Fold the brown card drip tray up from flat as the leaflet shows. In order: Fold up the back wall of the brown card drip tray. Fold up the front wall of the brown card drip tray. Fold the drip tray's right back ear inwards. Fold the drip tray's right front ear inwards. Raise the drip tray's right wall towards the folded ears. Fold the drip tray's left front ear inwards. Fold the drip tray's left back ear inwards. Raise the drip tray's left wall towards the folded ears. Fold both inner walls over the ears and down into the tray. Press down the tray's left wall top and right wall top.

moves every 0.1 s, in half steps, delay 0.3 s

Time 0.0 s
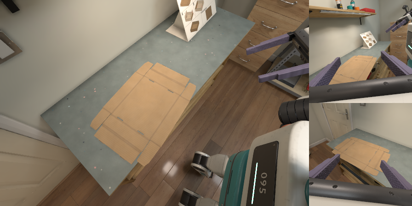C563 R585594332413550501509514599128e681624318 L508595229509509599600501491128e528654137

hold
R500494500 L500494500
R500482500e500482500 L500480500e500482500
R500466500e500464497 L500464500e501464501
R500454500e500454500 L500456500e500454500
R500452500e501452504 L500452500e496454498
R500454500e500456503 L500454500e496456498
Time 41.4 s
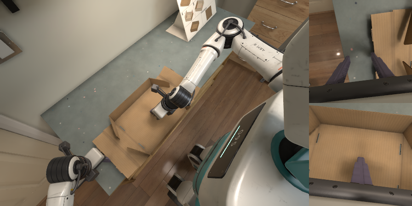C563 R498670322461590519563511577000e570589365 L445666257502600509564492576066e459604177

L549446555523494509500
L545448553515494518500
L548462557510494522500
L548480559508494521500
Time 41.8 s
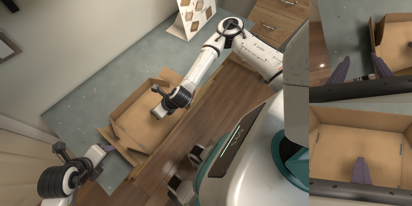C563 R498670322461590519563511577000e570589365 L455652268505594534561470573067e460601172

L546500556
L540516550503500502500
L532530540e496520549
R501510498 L525538529e500518535
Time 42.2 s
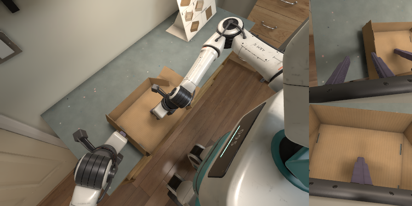C563 R498670322461590519563511577000e570589365 L465644280488590542562474574067e457603181

R501476498 L514528515
R502440501498500499510
R516420519497500501508
R537424539495498501513e571452529
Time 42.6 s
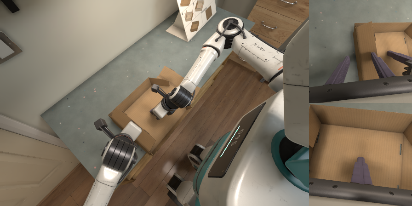C563 R498670322461590519563511577000e570589365 L473648289486589544562473574068e455608192

R546430548493498503500
R547432549493498503521
R548438552493500500500
R550448556493500500520
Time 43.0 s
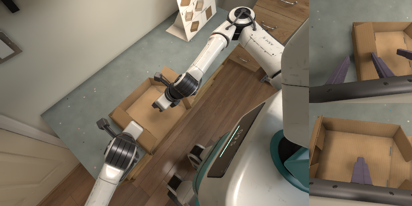C563 R502655326461591516562513577000e579580369 L473649290487589544562473573068e455609193

R555468563493500503500
R561486569493500503510
R562500572493502503500e615516487
R562506572493502503509e611516478
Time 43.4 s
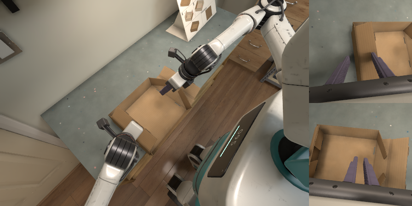C563 R513641337459591511561518577029e602576374 L473649290487589544562473573068e455609193

R562506572495502504500e602518470
R561508574495502504509
R561506574493502503500
R562508572493502503509
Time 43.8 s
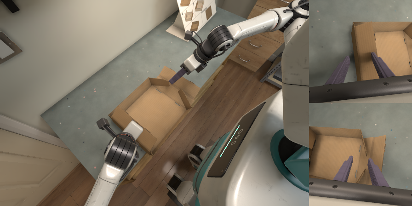C563 R527640353456590506561524575048e628579372 L473649290487589544562473573068e455609193

R558516570492502505500
R552528564492502505500
R531556537495500504500
R507582509496500502500
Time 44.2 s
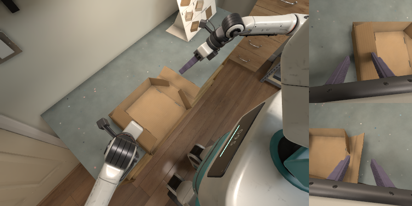C563 R541641369453588503561530573066e647584363 L473649290487589544562473573068e455609193

R490592489496500502500
R485586482499500502503
R491554488
hold
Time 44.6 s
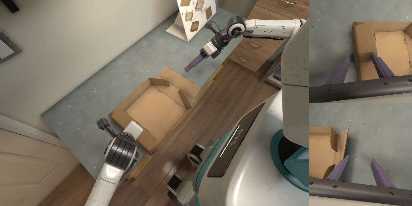C563 R548653378450587498560536571066e653586359 L473649290487589544562473573068e455609193

R500500500
hold
hold
hold
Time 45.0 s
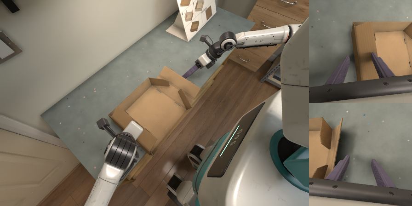C563 R546665375449586498560537571069e651587361 L473649290487589544562473573068e455609193

hold
R484470481
R467440462501500498500
R459430452505500496500
R454434449506500494500e456484527
R453444446507500492500e443478529
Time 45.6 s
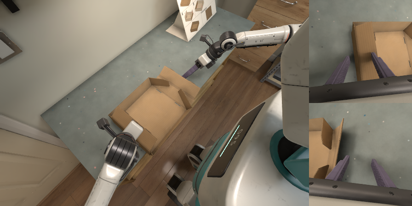C563 R544662374449586498560537571069e650587361 L473649290487589544562473573068e455609193

R453454446508500495500e438480530 L499510497
R453470446506500494500e429478529 L502520501
R451484442505500496500 L502530504496500500492
R451502445504500498500 L503530502495500501500
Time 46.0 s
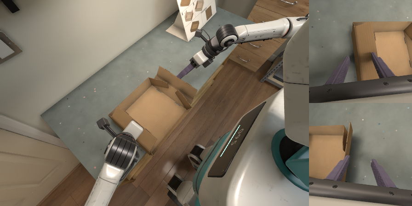C563 R535648362453588502562531572069e641583367 L473649290487589544562473573068e456608193

R458516449 L502522501493500503500
R466528459 L501516498
R473536467497498501497
R482538480
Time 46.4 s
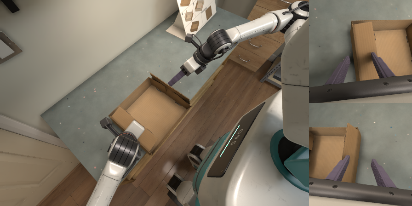C563 R524644351456590507563525573069e624579373 L474652291487589543562473574068e456611194

R491534488498500499487
R493532491501500498500
R495534492503500495495
R496536495508500491500
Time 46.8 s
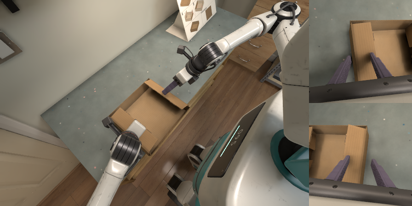C563 R518651343455589506562526574066e614581374 L474653291486589543563475574060e456611195

R498536499512500488495 L501506498498502499496
R502532501513500487500e450498498 L503512502
R502530501516500484496e442494496 L504520505497500501492e501508505
R502526504518500483500 L506524506493500503500
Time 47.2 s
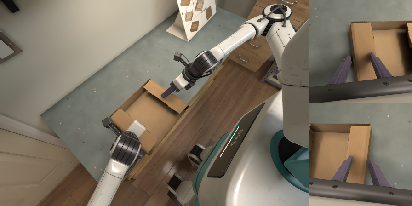C563 R516656341457590508563523574051e608583375 L474654291485590542562475574059e456611195

R502528504517500483497 L502530504489500507493
R508530507519500481500 L502536501485502510500
R508528510520500479494 L502536504484502511494
R511526513521500480500 L502530501483500513500
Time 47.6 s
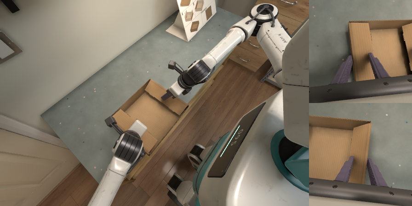C563 R516661341466592519565508576043e596582374 L475656292484590541563477574052e456612198

R509526512520500482490 L502530501481500512497
R511524513513500487500 L499532497478502513500
R511522513504500493490 L498534496477502514494
R512522514501502494490 L493532491477500514500e503492546
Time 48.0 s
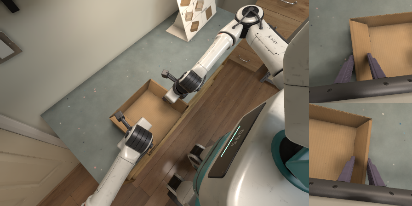C563 R518665342479592534564487575036e583582371 L475660292474592530564493576042e456614208

R512524512502502492490 L493532491477502514490e499480541
R510524511503502490490 L490526489485502510500e496480519
R510524511503502490490 L491526488492500502490e495488497
R510524511502502492490 L491526488494500499490e496496491
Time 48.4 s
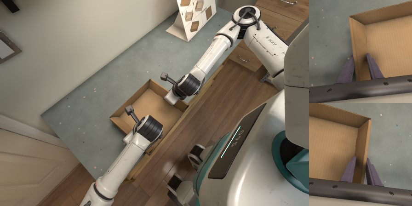C563 R518665343480591537563483575028e582582370 L474664290462591516564513576036e457613219

R508524510503502490490 L491528488493500500490
R509524508504502489490 L492528490492500502490
R508524507503502490490 L492528490490498501490
R508524507503502490490 L492528490490498501490
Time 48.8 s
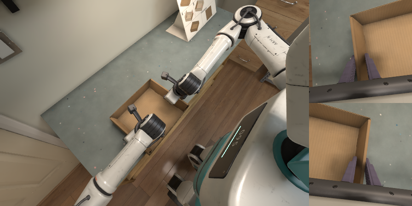C563 R519665344480591537564484575024e582582371 L473664290459590513564518575027e456609220

R506524506503502490490 L493528491490500501490
R505524503503502490491 L493528491490500501490
R502524501502502492493 L495528492489500503490
R502524501502502492493 L495528492489500503490
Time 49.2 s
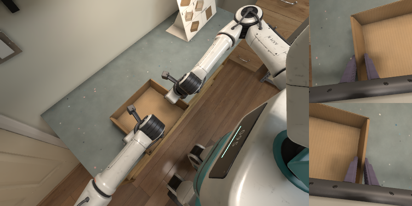C563 R519665344480591537564483575018e583582371 L473664289460590514564517575024e456608220

R502524501502502492493 L496528495489500503490
L496528495490500501491
L498528496490500501491
L499528497490500501492
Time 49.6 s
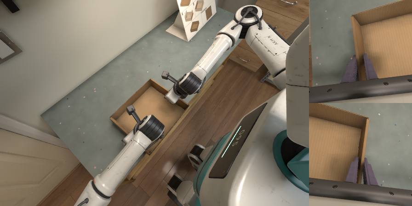C563 R520665345481591538564482575015e583582371 L472664289460590514564517575019e456608219

L500528500492500502493
L500528500493500500493
R497524505 L493528503493500500493
R488522516 L484526511
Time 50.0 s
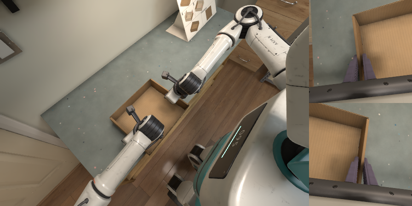C563 R520665345481591538564482575015e583582371 L472664288459590513563518575014e456608219

R479520527e477500491 L472524520
R473520533e476500490 L467524524
R479522527506502490500e471504490 L472526516489500503500
R493526519510502487500e465504488 L481530505484500507500
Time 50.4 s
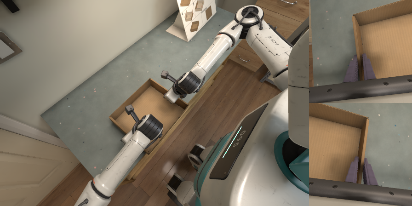C563 R518665346480591537564483575015e583582371 L470664290459590513563518575014e456608219

R502530515515502483500 L486534496482500510500
R504532516516502481500 L488536493478500513500e510496538
R504532516516502481516 L486538492479500511517e508498537
L488538493483500509500
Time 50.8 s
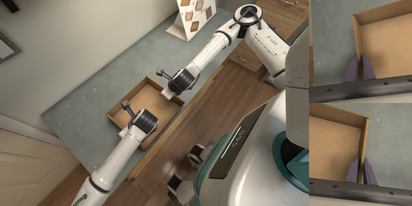C563 R515665349482590539563481575015e581581370 L467664293458590511563520575015e456608221

hold
hold
hold
hold
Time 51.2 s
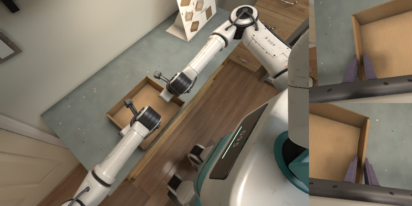C563 R516667350487589543562474574030e577581369 L467664293455589507562526574017e456605225

R499484497499500502500 L501484503500500500500e497480505
R489450487491500507500 L511450513507500492500e489450503
R484422484486500512500 L513420517514500488500
R497416493482500515500 L507416504518500485500
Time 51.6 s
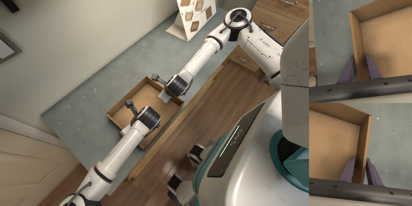C563 R515668351489589545562470573032e574583368 L466668292453588504562530573032e457607227

R508442510482500515500 L493444489516500484500
R517484522486500512500 L482486480514500488500
R517518522490500508500 L480518479510500492500
R510534511495500504500 L488532488505500496500
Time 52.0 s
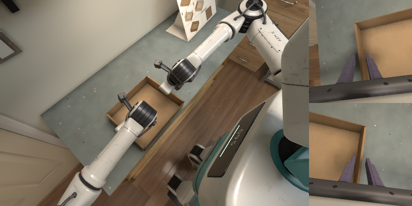C563 R513652349480592535564485575032e582576370 L467652294462591514564515575032e454597223

R502532504 L498532496
R501528503 L498528499498500499500
R501532503 L498532499
hold
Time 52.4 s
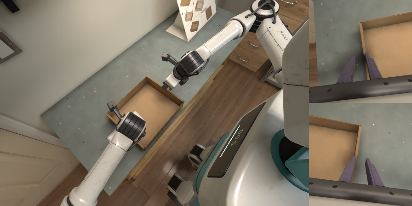C563 R516654352475592529565494576032e594578373 L464654291467592521565506576032e452598211

hold
hold
R502498504 L499498497
R504466505498500496525e508474498 L498464496497500498525
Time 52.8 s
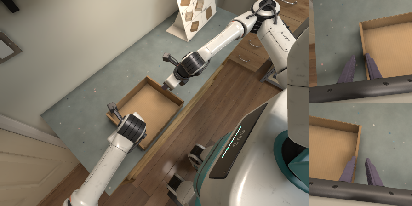C563 R516654352474592529565494576031e595579374 L464654291467592522565505576032e452599210

R513432510492498509500 L490432485510502495500
R530418516486498520540 L486418466521502489540
R544426528482498517540 L479426453518502485534
R550436537480496509540 L472436446512504484534
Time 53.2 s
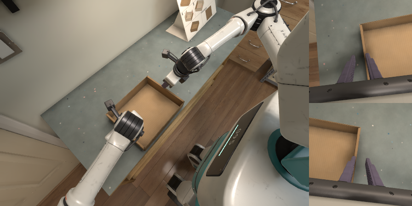C563 R516650353474593527564496576032e596577374 L464649291469592522565504576034e452598210

R555442540479496504540 L469442439507504481500
R555448537481496500527 L471448440504504481500
R534468525489498498500 L482468464502502489500
hold
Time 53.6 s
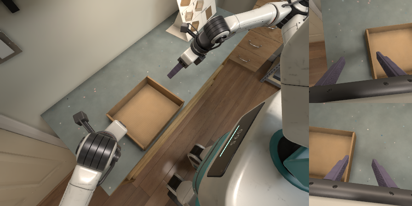C563 R527633360463592513562514577084e621575373 L459633279480592534566487574100e453592189

L497502501498500499500
hold
hold
hold
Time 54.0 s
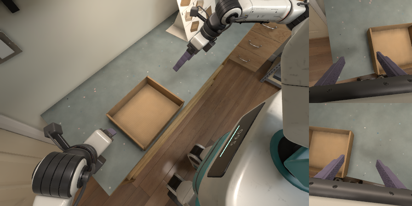C563 R533627364463593506561519577100e631576370 L456627273487592536566481573100e456589178

hold
R501502498 L500502500
L500504500
hold
hold
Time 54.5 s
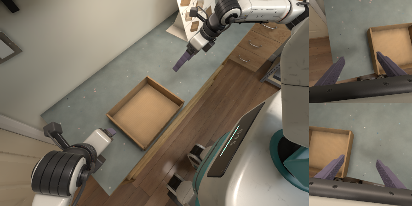C563 R533628364463593507561519577100e631576370 L455627273487593535566481573100e456589178

hold
hold
hold
hold
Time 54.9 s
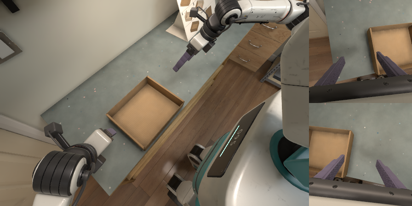C563 R533628364463593507561519577100e631576370 L455628273487593535566481573100e456589178

hold
hold
hold
hold
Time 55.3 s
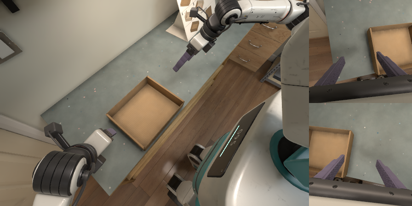C563 R533628364463593507561519577100e631576370 L455628273487593535566481573100e456589178

hold
hold
hold
hold
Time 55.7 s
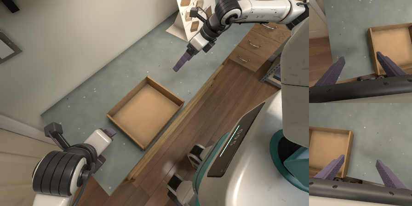C563 R533628364463593507561519577100e631576370 L455628273487593535566481573100e456589178

done
